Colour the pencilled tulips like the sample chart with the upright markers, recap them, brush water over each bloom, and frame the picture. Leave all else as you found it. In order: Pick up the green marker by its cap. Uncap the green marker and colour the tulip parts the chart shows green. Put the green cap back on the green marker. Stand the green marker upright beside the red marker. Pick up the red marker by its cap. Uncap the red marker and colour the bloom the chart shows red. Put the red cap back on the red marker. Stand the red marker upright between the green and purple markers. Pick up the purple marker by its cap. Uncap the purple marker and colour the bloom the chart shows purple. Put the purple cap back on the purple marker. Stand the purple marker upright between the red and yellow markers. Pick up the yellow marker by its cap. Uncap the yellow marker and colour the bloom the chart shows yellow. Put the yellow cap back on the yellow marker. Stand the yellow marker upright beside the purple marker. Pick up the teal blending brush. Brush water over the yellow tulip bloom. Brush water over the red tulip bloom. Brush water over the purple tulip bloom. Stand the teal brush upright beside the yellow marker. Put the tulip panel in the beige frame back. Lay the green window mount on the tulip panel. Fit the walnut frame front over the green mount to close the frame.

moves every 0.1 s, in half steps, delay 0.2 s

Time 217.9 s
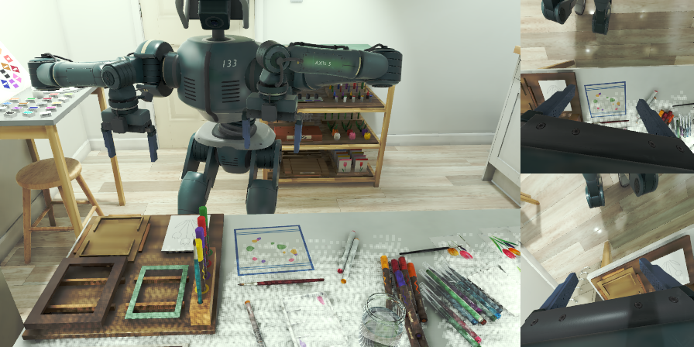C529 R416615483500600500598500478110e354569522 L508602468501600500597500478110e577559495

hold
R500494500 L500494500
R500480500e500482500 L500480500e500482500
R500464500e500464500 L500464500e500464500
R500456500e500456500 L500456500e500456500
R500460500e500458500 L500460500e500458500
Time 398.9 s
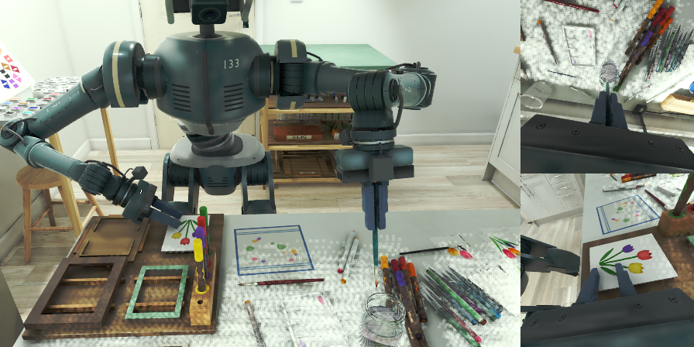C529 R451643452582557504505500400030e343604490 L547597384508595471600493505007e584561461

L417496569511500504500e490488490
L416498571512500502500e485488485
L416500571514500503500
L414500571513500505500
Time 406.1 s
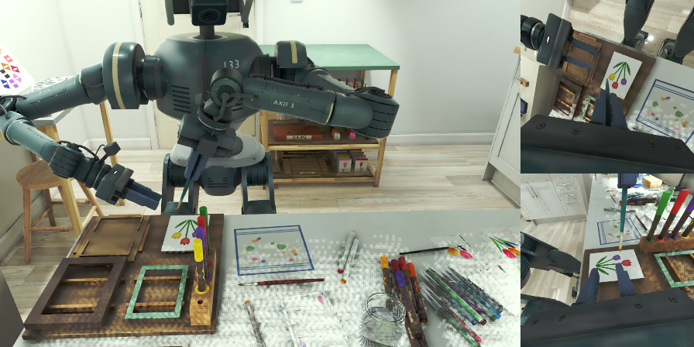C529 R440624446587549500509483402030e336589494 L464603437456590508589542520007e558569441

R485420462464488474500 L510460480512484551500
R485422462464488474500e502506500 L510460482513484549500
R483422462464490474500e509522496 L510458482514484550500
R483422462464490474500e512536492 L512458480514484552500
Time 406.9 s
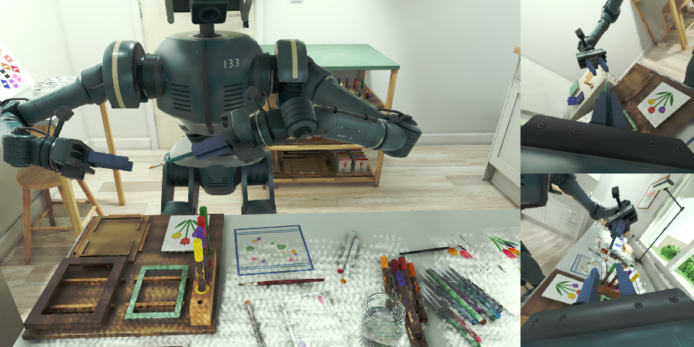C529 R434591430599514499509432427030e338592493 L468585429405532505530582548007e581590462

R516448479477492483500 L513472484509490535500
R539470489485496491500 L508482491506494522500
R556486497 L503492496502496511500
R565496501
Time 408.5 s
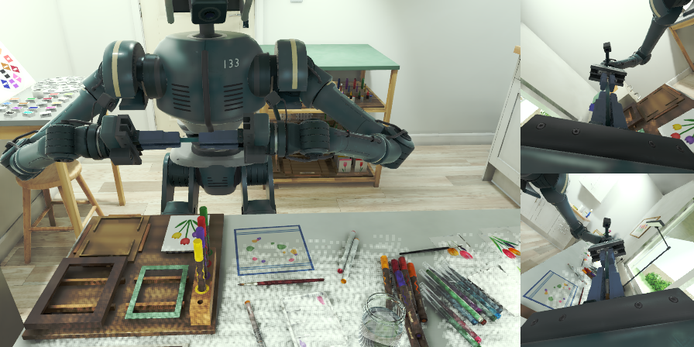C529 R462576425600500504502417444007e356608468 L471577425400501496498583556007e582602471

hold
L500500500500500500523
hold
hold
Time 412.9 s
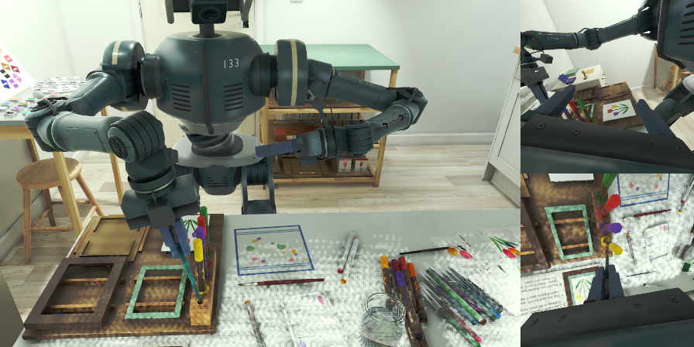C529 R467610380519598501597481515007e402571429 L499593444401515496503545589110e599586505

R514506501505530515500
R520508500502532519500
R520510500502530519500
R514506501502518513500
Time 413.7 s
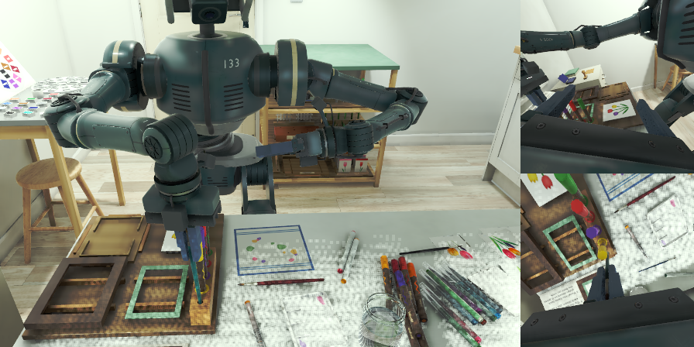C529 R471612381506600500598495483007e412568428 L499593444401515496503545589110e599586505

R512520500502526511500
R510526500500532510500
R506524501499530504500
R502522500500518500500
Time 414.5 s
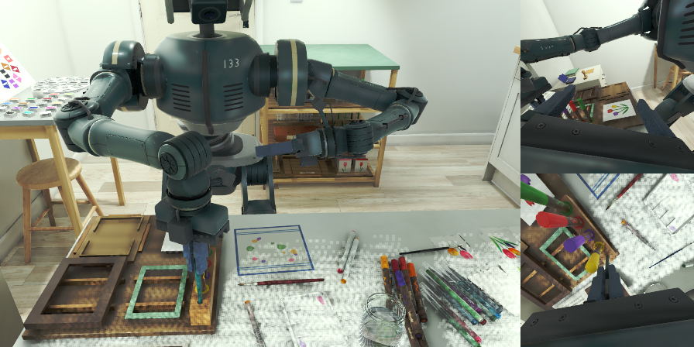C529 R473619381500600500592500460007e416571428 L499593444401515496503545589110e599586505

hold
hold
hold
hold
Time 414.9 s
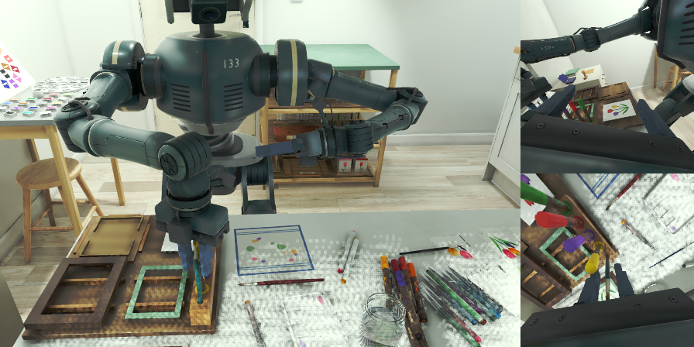C529 R473619381500600500592500460030e416571428 L499593444401515496503545589110e599586505

R500498500
R500488500
R500474500
R500452500
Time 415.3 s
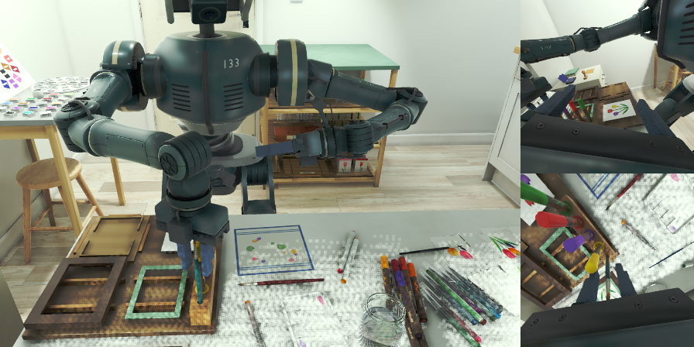C529 R473618381500600500592500460030e416571428 L499593444401515496503545589110e599586505

R500434502
R496430509500498500500
R492440521500494500540
R483464545500488500540
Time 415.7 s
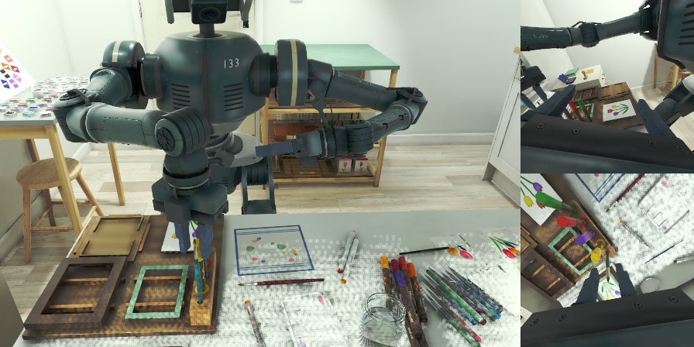C529 R473607381500600500592500460030e416566428 L499593444401515496503545589110e599586505

R472488568500484500540e433490499
R465506585502480500540e422498503
R463514594502478500540e423496507
R464520597502476500540e426494512
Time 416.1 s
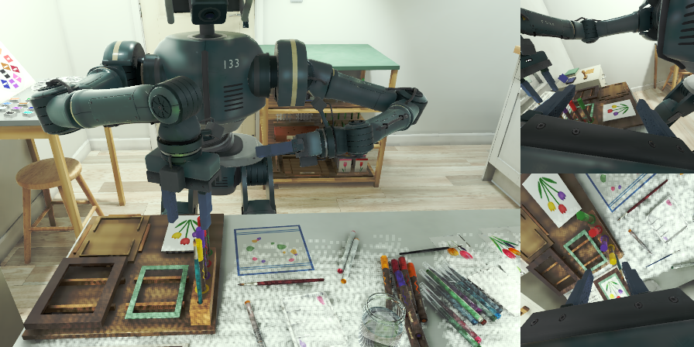C529 R468601392500600499595500469057e407562428 L499593444401515496503545589110e600587505

R462520596502476500540e432496515
R462518596502476500500e442506515
R462520596502478500500
R467524595502478500500
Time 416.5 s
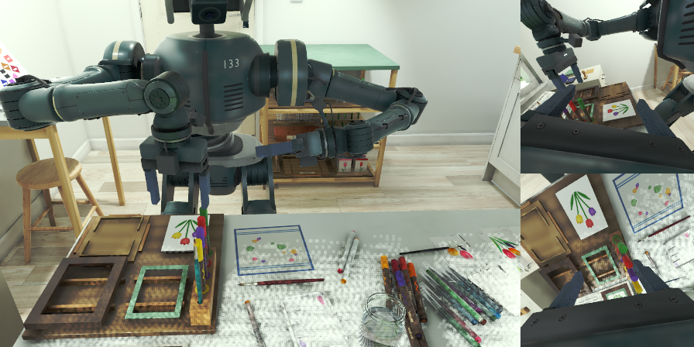C529 R460605413500600499599500486093e391561431 L499593444401515496503545589110e599587505

R472532588502480500500
R487550575502486500500
R500568561502492500500
R511580547
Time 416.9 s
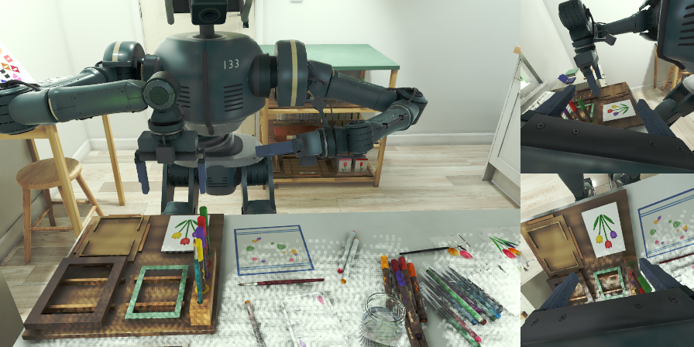C529 R454610432500600499600500502110e381564434 L499593444401515496503545589110e600587505

R515580538502498500500
R513562527
R507538518
R502518509
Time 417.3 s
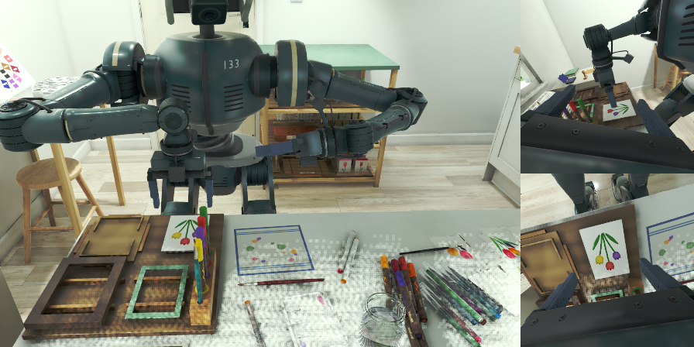C529 R456627442500600500600500504110e382573433 L499593444401515496503545589110e600587505

hold
hold
hold
hold
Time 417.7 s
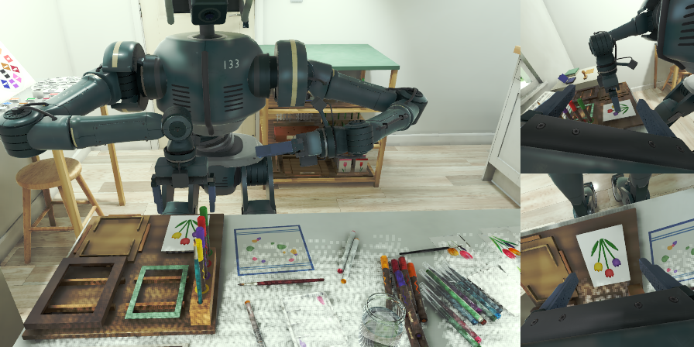C529 R457630444500600500600500505110e383576433 L499593444401515496503545589110e600587505

hold
hold
R500510498
R498524498
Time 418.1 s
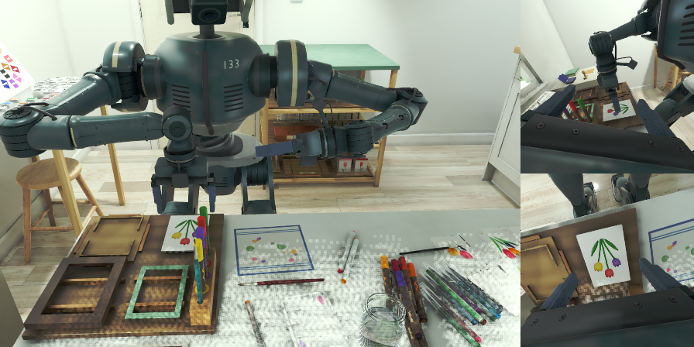C529 R457630443500600500600500505110e383576433 L499593444401515496503545589110e600587505

R496544497
R495556497
R496554497
R498544498
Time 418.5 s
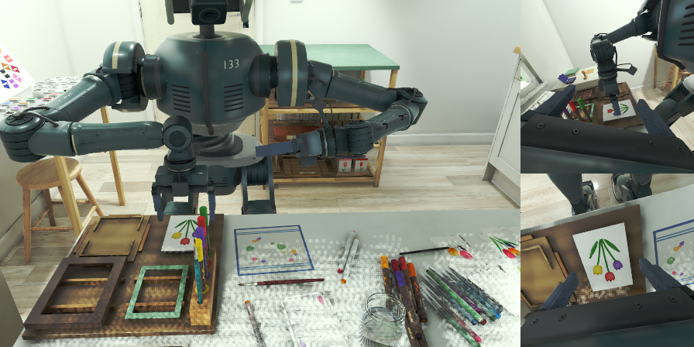C529 R456637443500600500600500504110e383579434 L499593444401515496503545589110e600587505

R498530500
R500516502
R500506500
hold
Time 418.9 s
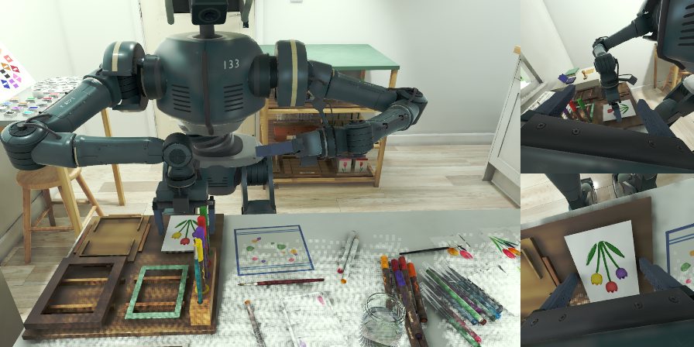C529 R456645443500600501600500505110e382584435 L499593444401515496503545589110e600587505

R500500500
R500500500500500500496
hold
R500500500500500500496
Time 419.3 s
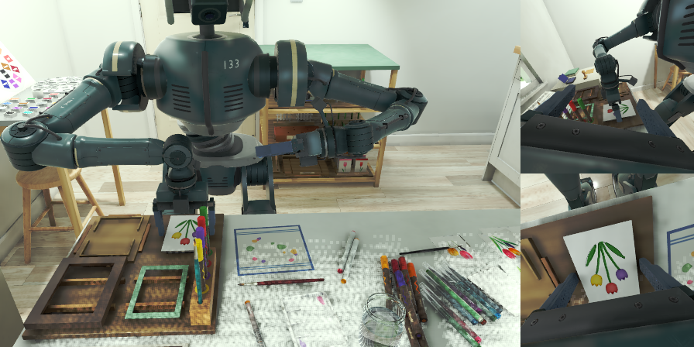C529 R456646443500600500600500505110e382584435 L499593444401515496503545589110e600587505

hold
R500500500500500500496
hold
R500500500500500500496
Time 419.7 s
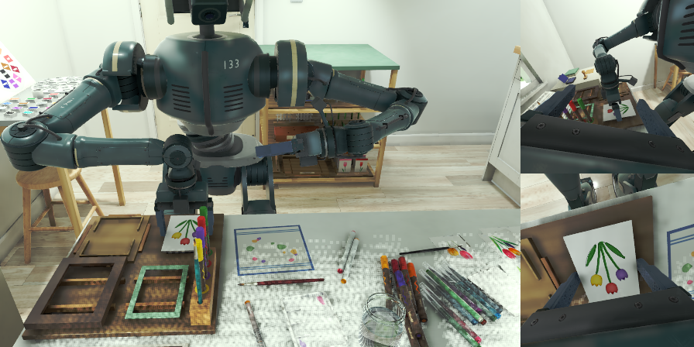C529 R456646443500600500600500505100e382584435 L499593444401515496503545589110e600587505

hold
R500500500500500500496
hold
hold
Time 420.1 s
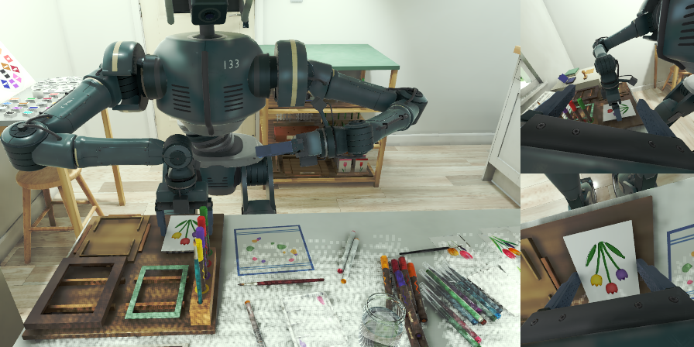C529 R456646443500600500600500505099e382584435 L499593444401515496503545589110e600587505

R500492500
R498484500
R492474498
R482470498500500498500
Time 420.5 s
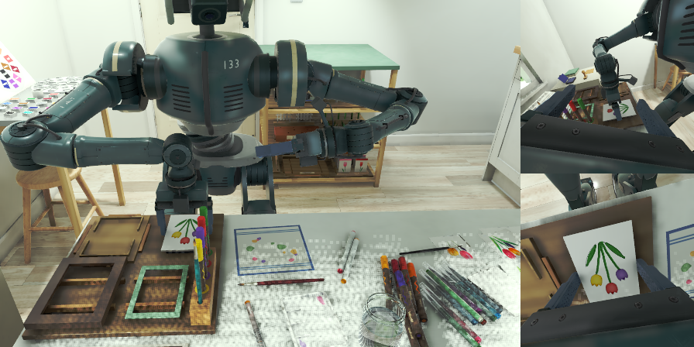C529 R456644443500600500600500505099e382584435 L499593444401515496503545589110e600587505

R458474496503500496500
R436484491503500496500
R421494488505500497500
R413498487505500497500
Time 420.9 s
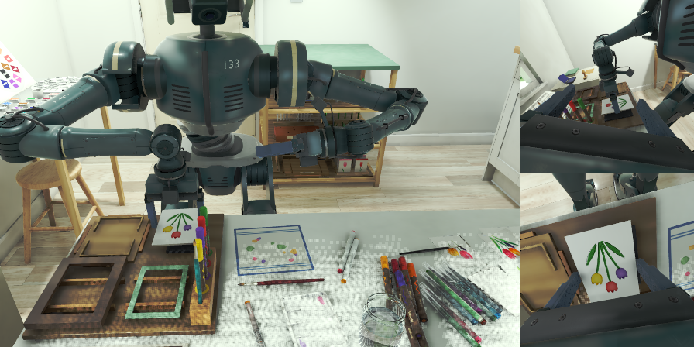C529 R449639442502600501600498505100e376581437 L499593444401515496503545589110e600587505

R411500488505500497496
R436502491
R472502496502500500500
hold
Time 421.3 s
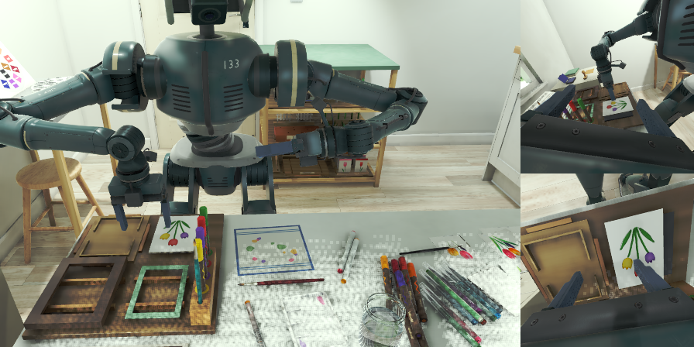C529 R431639439504600504600496504091e358578449 L499593444401515496503545589110e600587505

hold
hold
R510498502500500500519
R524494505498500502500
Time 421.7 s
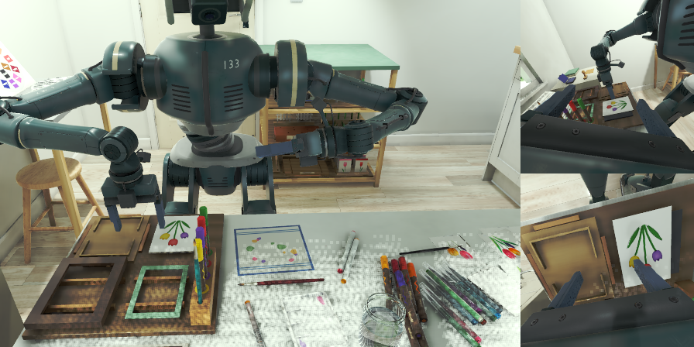C529 R430639439504600505600496505091e355578452 L499593444401515496503545589110e600587505

R545490507497500504500
R561488510497500505500
R567488511495500505500
R563494511495500503500
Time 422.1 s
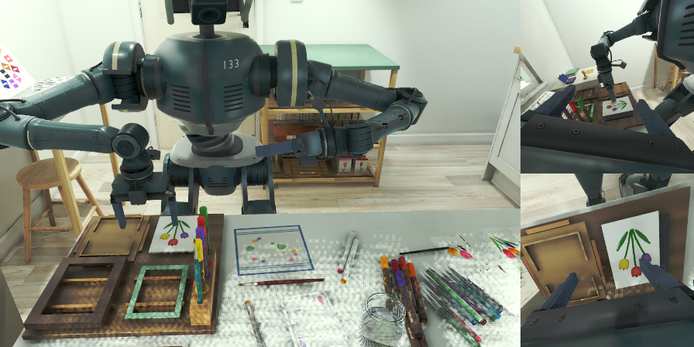C529 R437637440502600503600497505110e360578448 L499593444401515496503545589110e600587505

R545512507498500502500
R525532505498500502500
R510542502
R502540500
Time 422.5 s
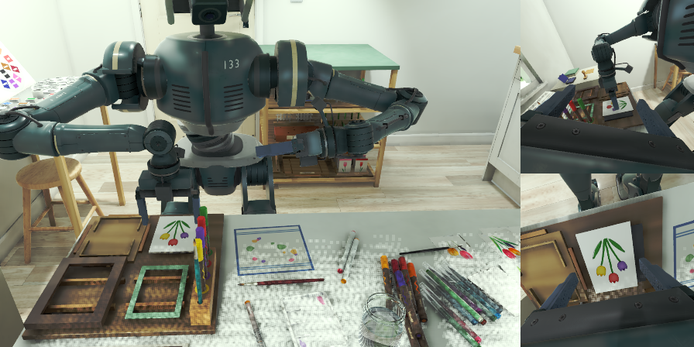C529 R448638442500600501600500505110e373580438 L499593444401515496503545589110e600587505

R500528500
R500516500
hold
hold
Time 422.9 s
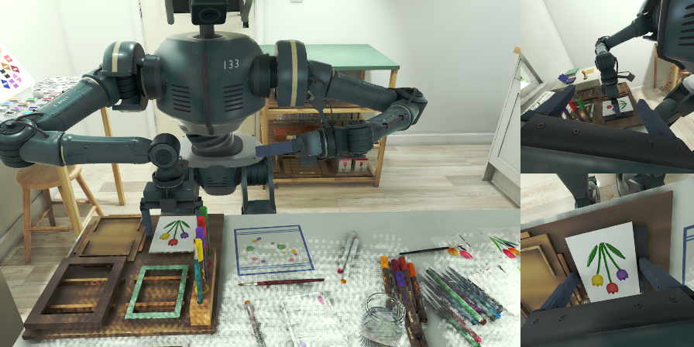C529 R449645442499600500600501505110e375584438 L499593444401515496503545589110e600587505

hold
R500502500500500500496
hold
R498502500502500502496
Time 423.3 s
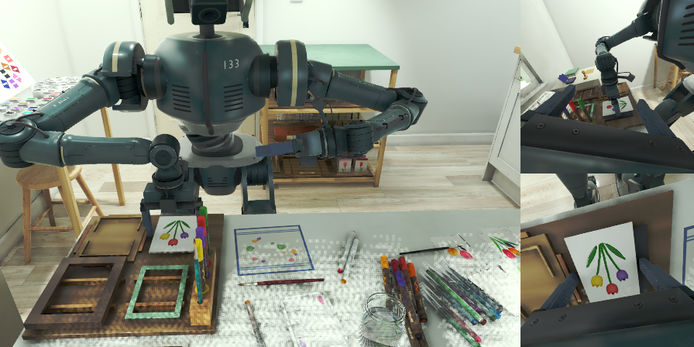C529 R449645442500600500600500505110e375584439 L499593444401515496503545589110e600587505

R498502500502500502496
R498502500500500502496
R498502500500500502496
R498502502500500502496
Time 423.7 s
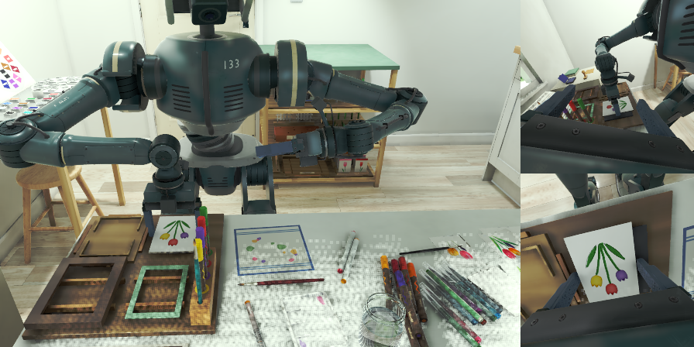C529 R449645442500600500600500505100e375584438 L499593444401515496503545589110e600587505

hold
R498502500502500500496
R498502500
hold
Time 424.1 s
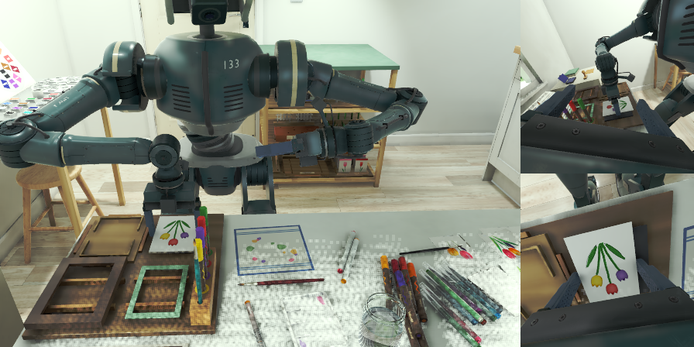C529 R449645442500600500600500505099e375584438 L499593444401515496503545589110e600587505

hold
R498494500
R498486500
R490474498
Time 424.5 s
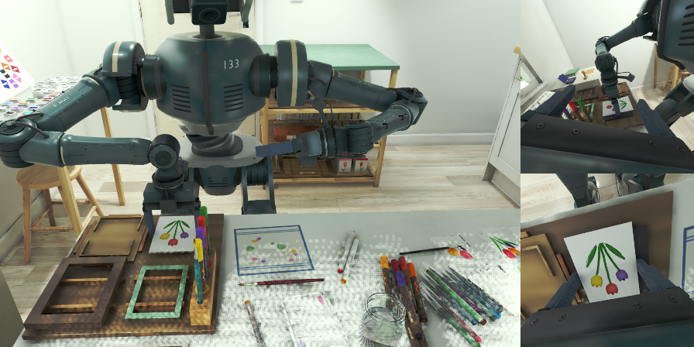C529 R449645442500600501600500505099e375584439 L499593444401515496503545589110e600587505

R478466496
R453472493503502496500
R431486490505502495500
R417494487505500493500
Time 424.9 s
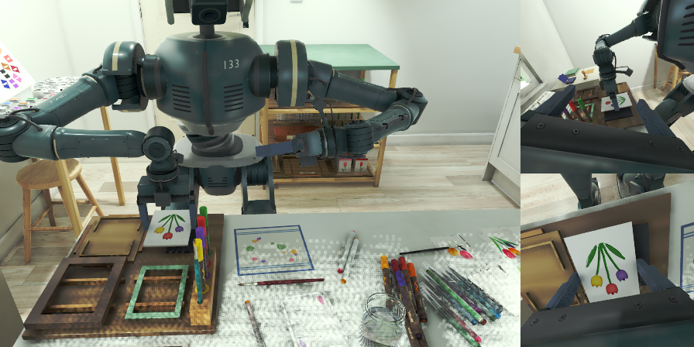C529 R445640442500600501600500505099e372581439 L499593444401515496503545589110e600587505

R413498485505500495500
R421502486505500497500
R435502489
R455502493
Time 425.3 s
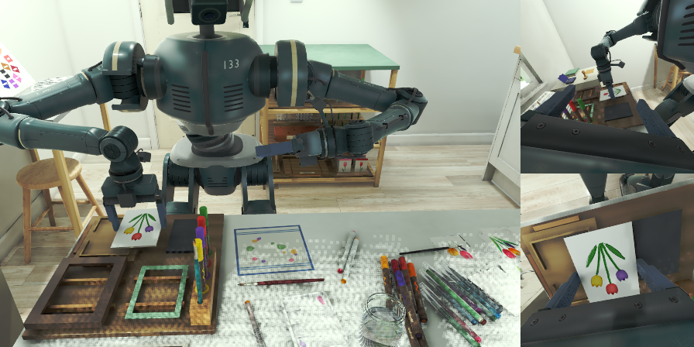C529 R428639439505600505600495504099e355578452 L499593444401515496503545589110e600587505

R473502494
hold
R496500499
hold
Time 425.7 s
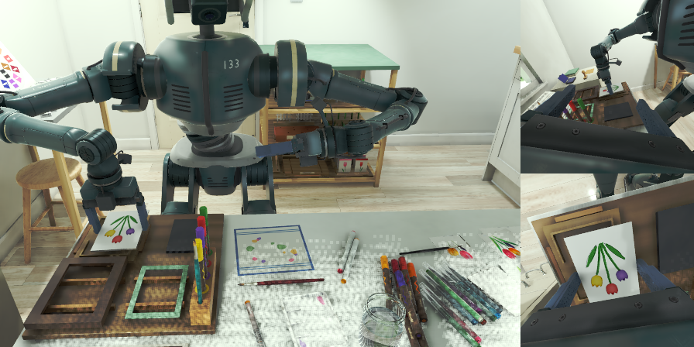C529 R419639438505600506600495504099e347577461 L499593444401515496503545589110e600587505

hold
hold
hold
hold
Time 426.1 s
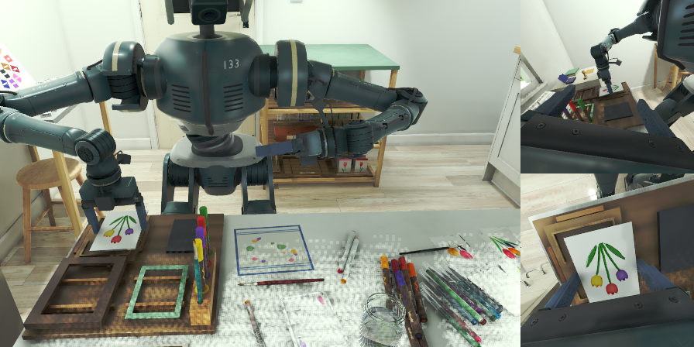C529 R419639438505600506600495504099e347577461 L499593444401515496503545589110e600587505

hold
hold
R500500498
hold
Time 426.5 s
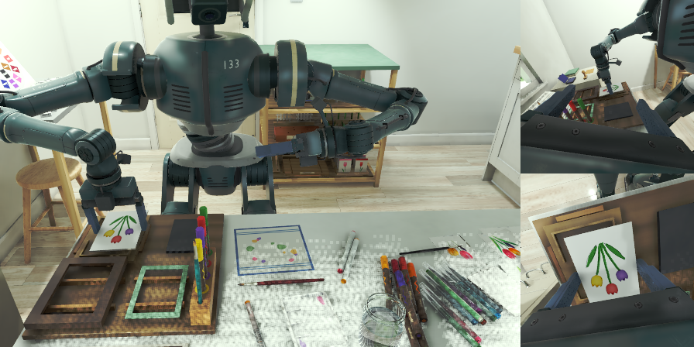C529 R419639438505600506600495504099e347577461 L499593444401515496503545589110e600587505

hold
hold
R486504509
R472510517
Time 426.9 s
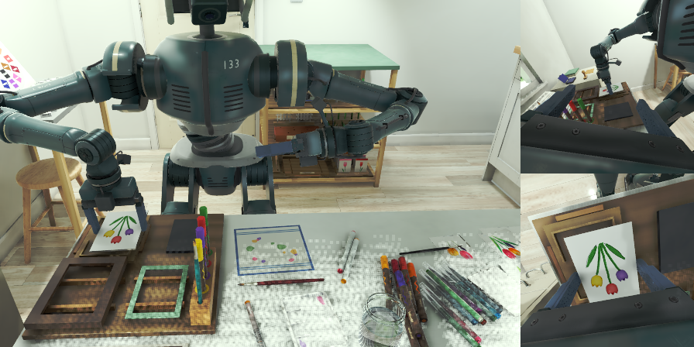C529 R419639438505600506600495504099e347577461 L499593444401515496503545589110e600587505

R473514515
R480514506
R491512502
R496508499
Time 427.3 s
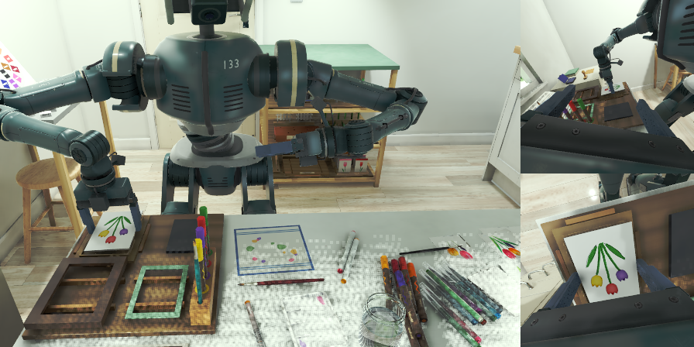C529 R414641440505600506600495504099e344577466 L499593444401515496503545589110e600587505

R495504495
R492502490
R495506493497500504500
R498508498493500507500e504496493
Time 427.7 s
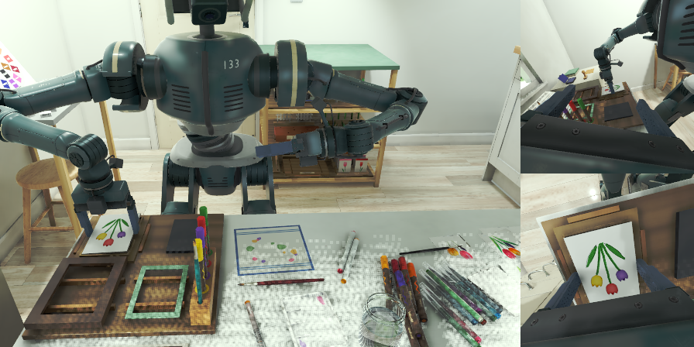C529 R413643440505600506600495504099e343577467 L499593444401515496503545589110e600587505

R498512498491500506500
R500510498493500505500
R500506498
hold
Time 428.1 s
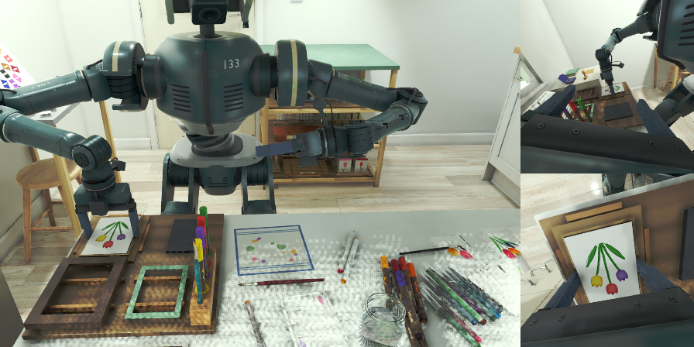C529 R413645439501600501600499505099e344577466 L499593444401515496503545589110e600587505

hold
R500500498500500500511
hold
R500500500
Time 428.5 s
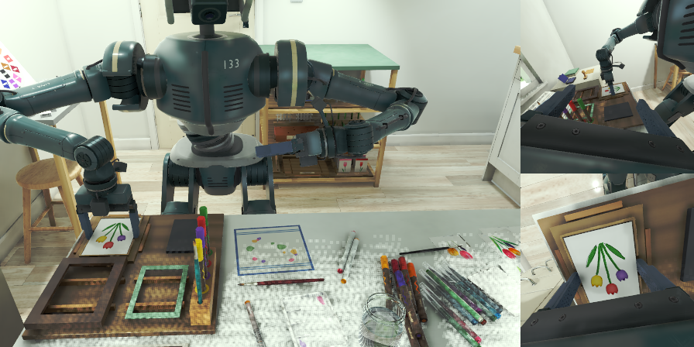C529 R413645439500600500600500505101e344577466 L499593444401515496503545589110e600587505

hold
hold
R500492500
R500482500
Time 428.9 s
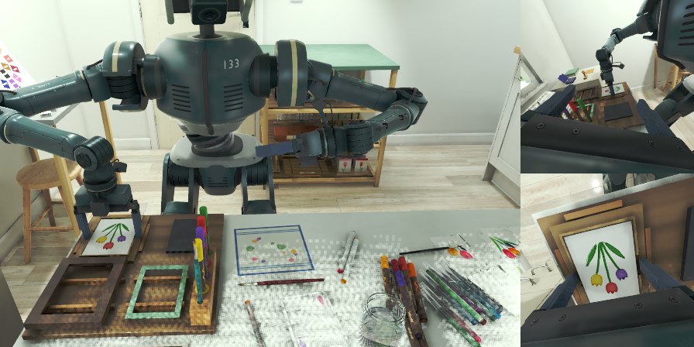C529 R413645439500600500600500505110e344577466 L499593444401515496503545589110e600587505

R503468495
R511460486
R527462467
R541470447
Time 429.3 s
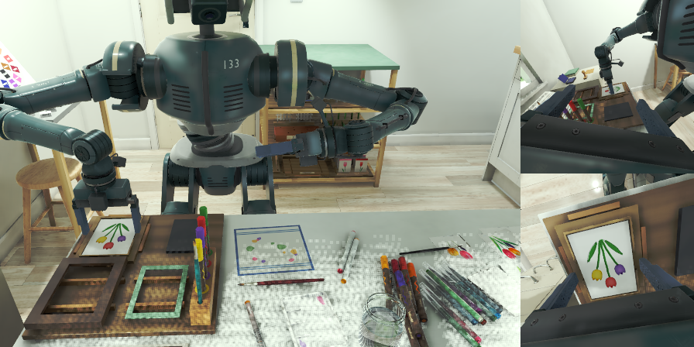C529 R413640438500600500600500505110e344576466 L499593444401515496503545589110e600587505

R553480431
R559484422
R563488421
R563488421
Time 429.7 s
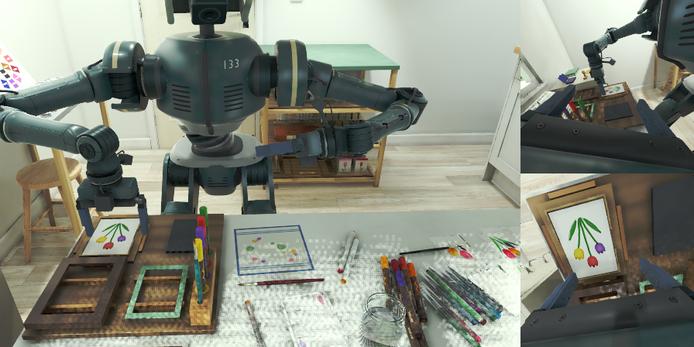C529 R422634426500600501600500505110e352575455 L499593444401515496503545589110e600587505

R561486418498500500500e570488445
R561486420
R558488424
R553490429
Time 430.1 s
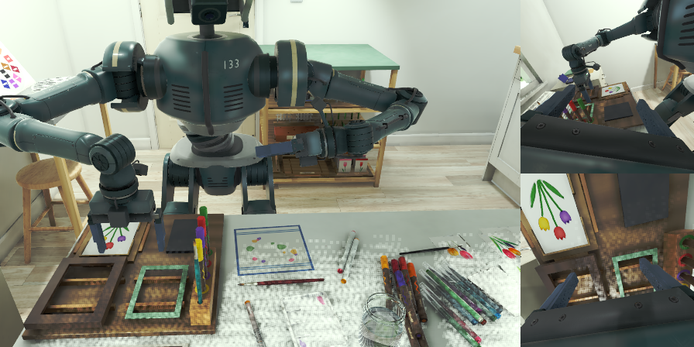C529 R436632409500600501600500504110e367574442 L499593444401515496503545589110e600587505

R539492447
R525494468
R511496486
R503500495
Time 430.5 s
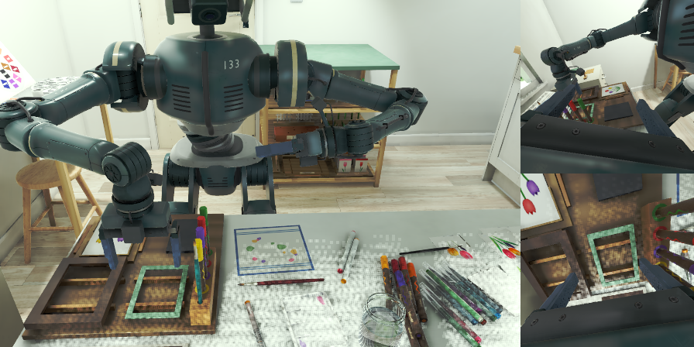C529 R446629396500600501600500504110e381573434 L499593444401515496503545589110e600587505

hold
hold
hold
hold
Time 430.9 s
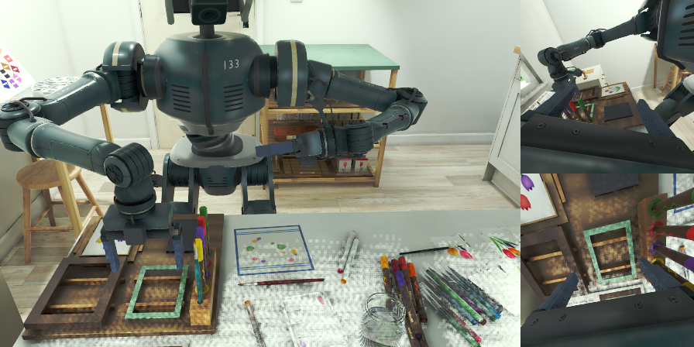C529 R446629394500600500600500504110e383573433 L499593444401515496503545589110e600587505

hold
R504510501
R508524502
R512542502
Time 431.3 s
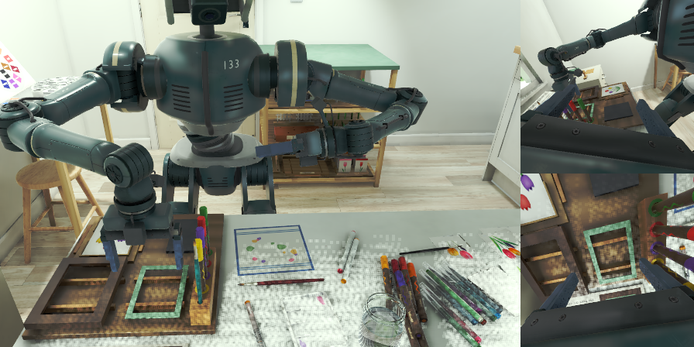C529 R446629394500600500600500504110e383573433 L499593444401515496503545589110e600587505

R514556503
R512556502
R508546502
R504530501
